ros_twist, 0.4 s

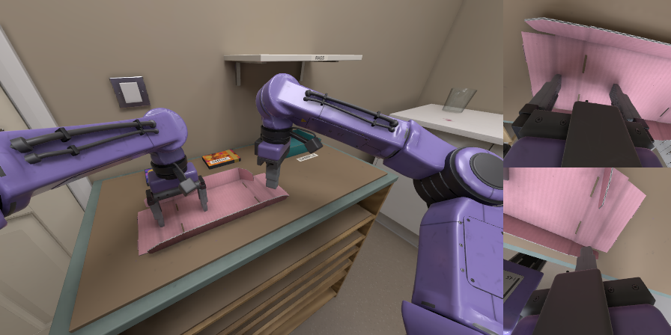R 458 -240 73, 1 0 -100, 65 -76 0, 0. L 499 -13 23, 1 0 -100, 9 -100 0, 94. Base. Camera 129 -36 354, 78 -34 -52, -40 -91 0

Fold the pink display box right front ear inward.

right_twist: {linear: {x: -0.104, y: -0.028, z: -0.047}, angular: {x: 0.00, y: 0.00, z: -0.17}}
right_gripper: {position: 0.000}
left_twist: {linear: {x: 0.000, y: 0.000, z: 0.000}, angular: {x: 0.00, y: 0.00, z: 0.00}}
left_gripper: {position: 0.094}
cmd_vel: {linear: {x: 0.000, y: 0.000}, angular: {z: 0.000}}
